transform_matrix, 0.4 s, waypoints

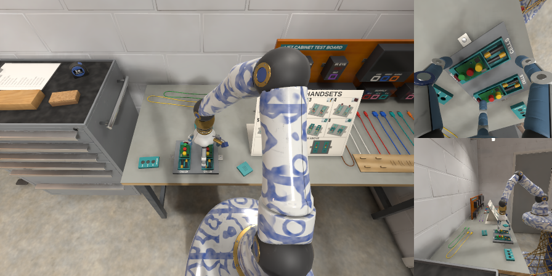R 462 163 66, 0 2 -100, -48 88 1, 126, tips 0 -69 147, 62 36 147, -62 36 147. Base. Camera 13 151 795, 58 0 -82, 0 -100 0
matrix: -0.877 -0.481 -0.002 0.462 -0.481 0.877 0.016 0.163 -0.006 0.015 -1.000 0.066; gripper: 0.126; thumb: 0.000 -0.069 0.147; index: 0.062 0.036 0.147; middle: -0.062 0.036 0.147
base: 0.000 0.000 0.000

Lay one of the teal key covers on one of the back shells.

matrix: -0.974 -0.226 -0.009 0.450 -0.226 0.974 0.007 0.239 0.008 0.008 -1.000 0.066; gripper: 0.099; thumb: 0.000 -0.060 0.147; index: 0.047 0.027 0.147; middle: -0.047 0.027 0.147
